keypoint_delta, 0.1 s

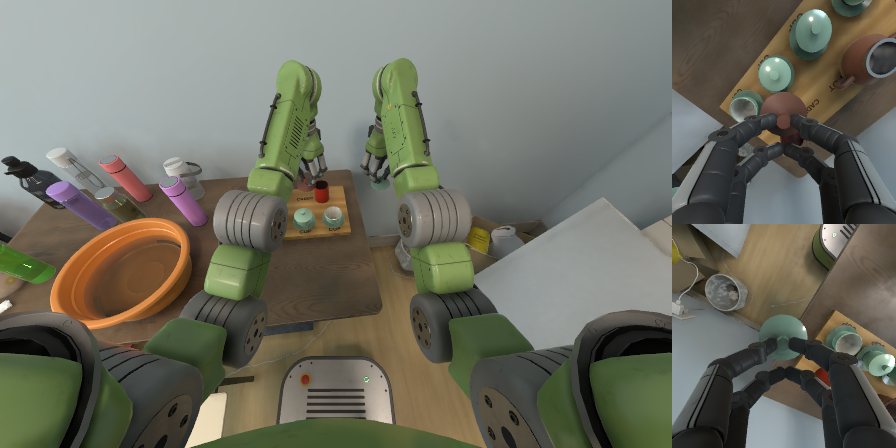R 125 459 528, 0 100 0, -79 0 -61, 10, tips 19 -14 146, 18 12 146, -18 7 144, -18 -5 143. L -78 460 519, 0 100 0, -74 0 67, 11, tips 18 12 146, 18 -14 146, -18 -6 144, -18 6 144. Base. Head 0 53. Camera 1386, 0 80 60, 100 0 0

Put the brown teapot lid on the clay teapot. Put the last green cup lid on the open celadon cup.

R490503497493500493509500505t500509496i500488495m500494497r500505498 L490502504507500491492500506t500492496i500514495m500505498r500495498 B500500500
